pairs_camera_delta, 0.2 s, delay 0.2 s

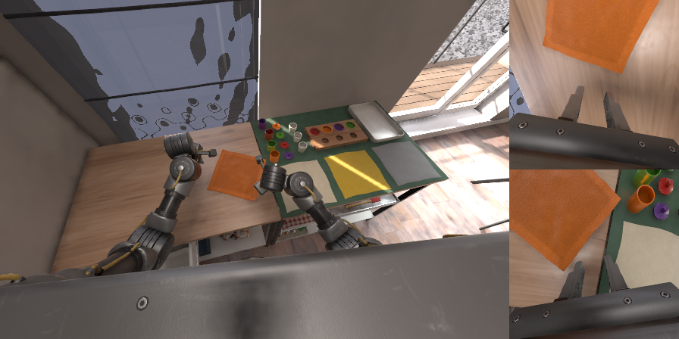R 49 56 764, -3 13 99, 78 -62 11, 34. L -230 -11 762, 0 30 95, -14 95 -29, 34. Base. Head -6 57. Camera 1496, 0 -54 -84

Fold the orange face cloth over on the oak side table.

R: position x=-12 y=-16 z=+7 rotation rx=-0.1 ry=-2.0 rz=-13.0 | L: position x=+15 y=-5 z=+17 rotation rx=-1.6 ry=+0.5 rz=+0.8
